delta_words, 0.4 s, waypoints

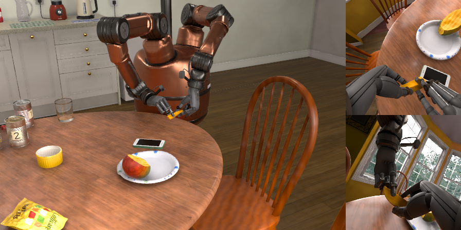R -17 552 1319, 62 70 -37, 19 -58 -79, 13, tips 11 20 105, 13 55 106, 5 37 60, -8 34 54. L 13 545 1325, -74 65 18, -51 -71 48, 1, tips 12 -29 106, 13 -49 107, 5 -36 61, -8 -34 55. Camera 665, -1 39 92, 100 2 0

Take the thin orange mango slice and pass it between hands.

R right 0 open 4t501495500i500506500m500500500r500500501 L left 1 close 1t500491498i501508498m500500500r500500499
